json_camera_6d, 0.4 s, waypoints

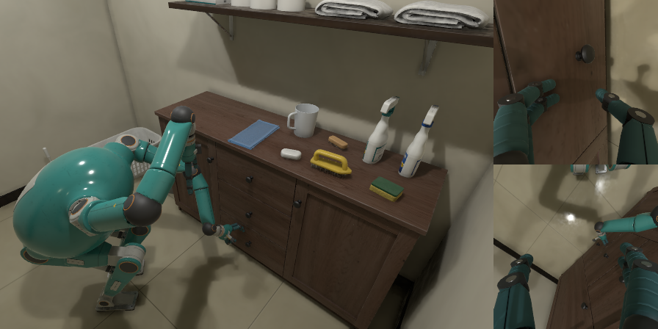R -198 46 982, -1 81 58, -11 -58 81, 126, tips 0 -75 146, 12 74 147, -12 74 147. L -50 398 1548, 59 33 74, -54 84 5, 57, tips 0 39 145, 12 -38 147, -12 -32 145. Camera 1359, 1 -81 -58
{"right": {"position": [-0.198, 0.046, 0.982], "rotation": [-0.994, 0.060, -0.093, -0.110, -0.577, 0.809], "gripper": 0.126, "thumb": [0.000, -0.075, 0.146], "index": [0.012, 0.074, 0.147], "middle": [-0.012, 0.074, 0.147]}, "left": {"position": [-0.050, 0.398, 1.548], "rotation": [0.606, 0.427, -0.671, -0.535, 0.843, 0.052], "gripper": 0.057, "thumb": [0.000, 0.039, 0.145], "index": [0.012, -0.038, 0.147], "middle": [-0.012, -0.032, 0.145]}}

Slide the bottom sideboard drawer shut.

{"right": {"position": [-0.198, 0.046, 0.982], "rotation": [-0.994, 0.059, -0.093, -0.110, -0.577, 0.810], "gripper": 0.126, "thumb": [0.000, -0.075, 0.146], "index": [0.012, 0.074, 0.147], "middle": [-0.012, 0.074, 0.147]}, "left": {"position": [-0.051, 0.399, 1.548], "rotation": [0.606, 0.427, -0.671, -0.537, 0.842, 0.051], "gripper": 0.076, "thumb": [0.000, 0.039, 0.145], "index": [0.012, -0.037, 0.147], "middle": [-0.012, -0.071, 0.143]}}
